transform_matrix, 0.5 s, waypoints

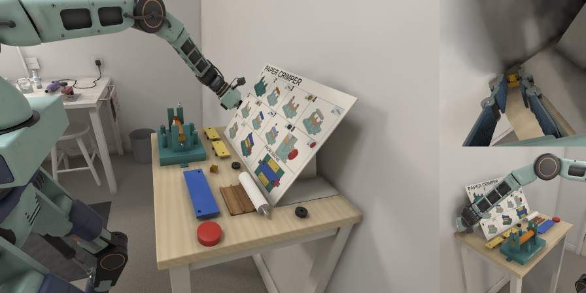R 730 322 28, 71 -29 -64, -38 -93 0, 21. Base. Camera 329 -490 399, 25 84 -49, 96 -27 2
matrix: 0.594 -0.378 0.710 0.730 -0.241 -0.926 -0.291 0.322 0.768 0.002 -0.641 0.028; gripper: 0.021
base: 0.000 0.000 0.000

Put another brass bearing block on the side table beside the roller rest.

matrix: 0.586 -0.423 0.691 0.639 -0.275 -0.906 -0.321 0.349 0.762 -0.001 -0.648 0.105; gripper: 0.016
